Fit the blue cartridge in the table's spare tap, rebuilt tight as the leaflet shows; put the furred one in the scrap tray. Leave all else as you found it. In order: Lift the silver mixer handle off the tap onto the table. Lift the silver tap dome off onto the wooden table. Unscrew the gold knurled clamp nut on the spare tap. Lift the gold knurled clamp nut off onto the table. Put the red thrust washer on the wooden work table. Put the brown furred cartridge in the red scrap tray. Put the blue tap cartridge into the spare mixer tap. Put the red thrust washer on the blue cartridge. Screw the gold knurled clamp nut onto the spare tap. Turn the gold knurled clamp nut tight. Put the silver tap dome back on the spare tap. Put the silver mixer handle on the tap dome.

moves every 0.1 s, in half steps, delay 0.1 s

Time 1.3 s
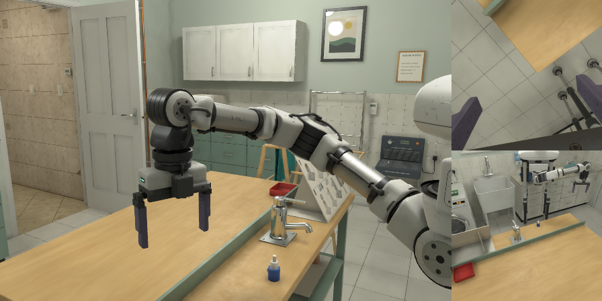C512 R477572403500600500582500557110e547537456

hold
R500494500
R500480500e500482500
R500462500e500464500
R500450500e500452500
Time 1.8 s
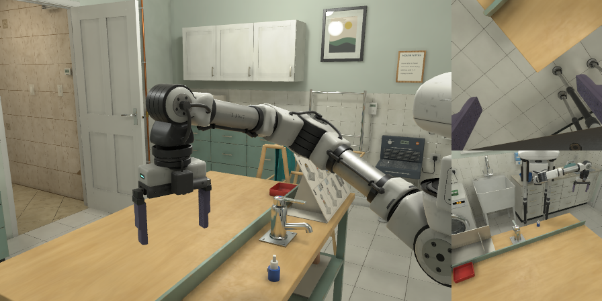C512 R477570403500600500582500557110e547535456

R500450500e500452500
R500456500e500454500
R500470500e501464503
hold
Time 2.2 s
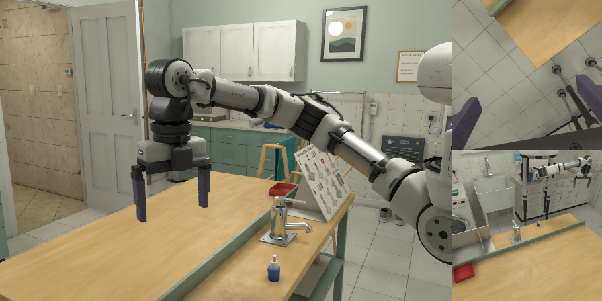C512 R477560403500600500582500557110e547526456

hold
hold
hold
hold
hold
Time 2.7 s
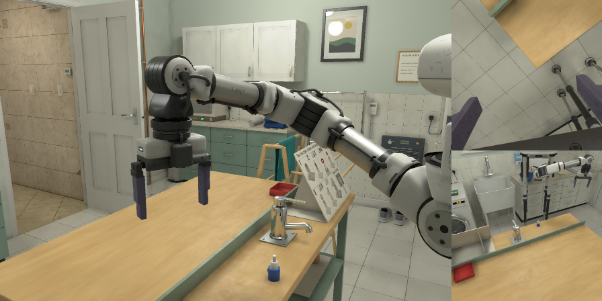C512 R477559403500600500582500557110e547523456

B502498500
B503496500
hold
hold
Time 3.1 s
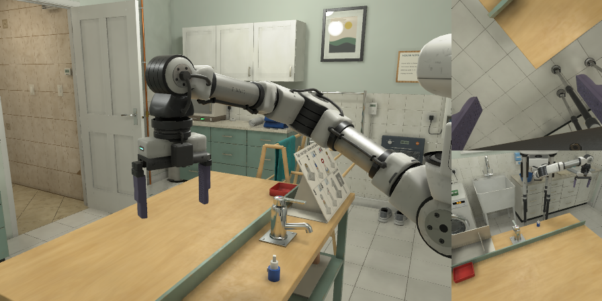C512 R477559404500600500582500557110e547523457

B501500500
B501499500
B502497500
B503496500
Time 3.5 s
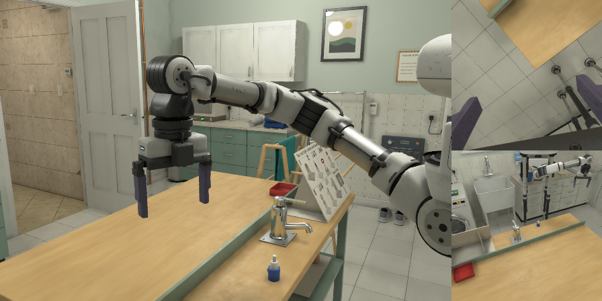C512 R477559404500600500582500557110e547523457

B503496500
B504496500
B504495500
B505494500
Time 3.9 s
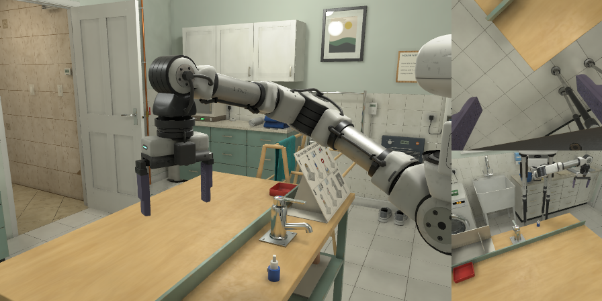C512 R478559407500600500582500557110e548523459

B505493500
B506493500
B506492500
B506492500
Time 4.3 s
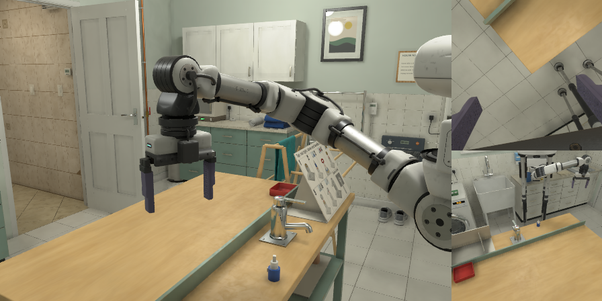C512 R479559410500600500582500557110e549523463

B506492500
B507492500
B507491500
B507491500
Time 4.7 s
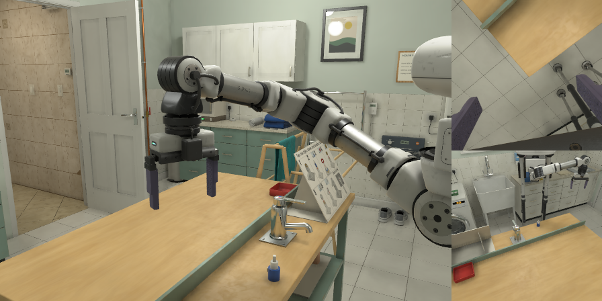C512 R481559414500600500582500557110e550523467

B507491500
B507491500
B507491500
B507491500
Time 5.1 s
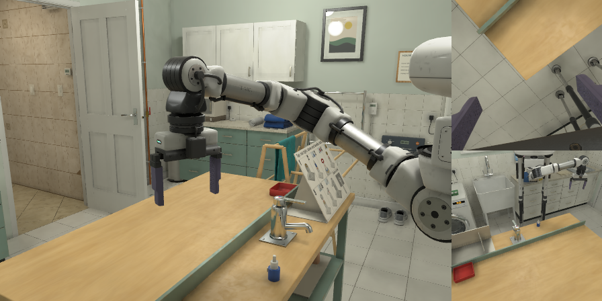C512 R482559419500600500582500557110e551523471

B507492499
B507492500
B507492500
B506492500
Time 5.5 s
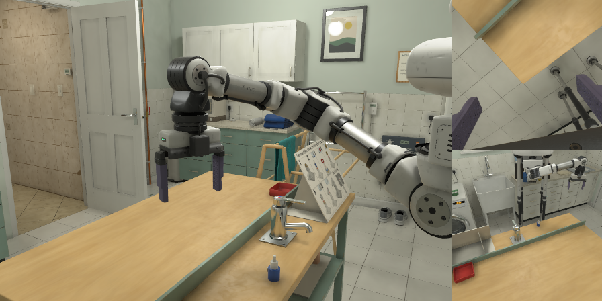C512 R483559423500600500582500557110e553523476

B505493500
B505493500
B505494500
B505495500
